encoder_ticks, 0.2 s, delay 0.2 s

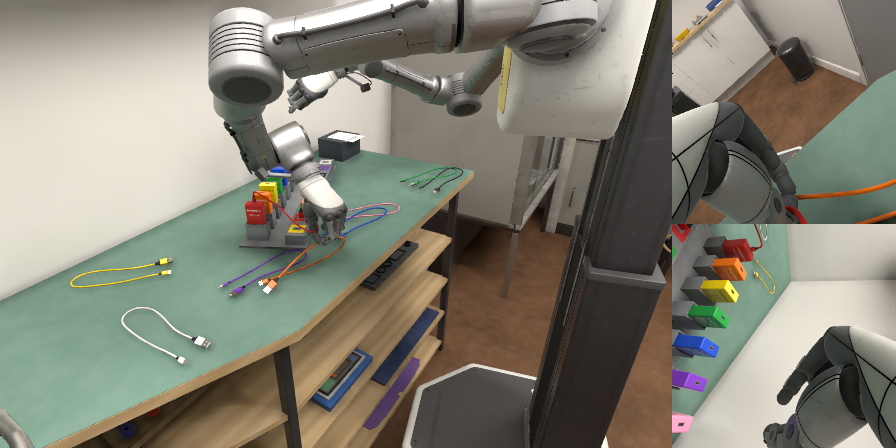R joints 22 43 -22 121 34 -59 -42, 676 -257 1078, 73 -22 -64, 29 96 0, 11, tips 15 31 135, 16 70 136, 7 47 80, -11 44 71. L joints 79 31 -113 81 -65 78 30, 451 125 883, 0 0 -100, 91 -42 0, 0, tips 17 -33 122, 22 -44 119, 7 -49 68, -11 -47 60. Torso joints 848. Base. Camera 127 865 1373, 33 -82 -48, -94 -35 -4
2296,2533,1793,3428,2434,1379,1569,11,15,31,135,16,70,136,7,47,80,-11,44,71,2951,2397,763,2969,1303,2932,2394,0,17,-33,122,22,-44,119,7,-49,68,-11,-47,60,848,0,0,2048

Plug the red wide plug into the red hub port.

2296,2533,1793,3428,2434,1379,1569,11,15,31,135,15,71,135,7,47,80,-11,43,70,2966,2418,777,3001,1328,2942,2427,0,20,-62,109,27,-27,102,7,-49,67,-11,-46,60,848,0,0,2048
